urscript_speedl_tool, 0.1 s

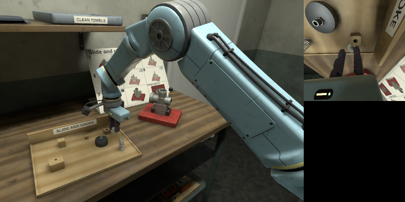R -125 383 594, 0 100 1, -71 -1 71, 22. Base. Camera 420, 2 42 91, 100 -6 0

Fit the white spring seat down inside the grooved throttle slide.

speedl(in_tool([-0.001, -0.003, -0.005, 0.00, 0.00, 0.00]), a=5)
rq_move(254)
set_base([0.000, 0.000, 0.00])
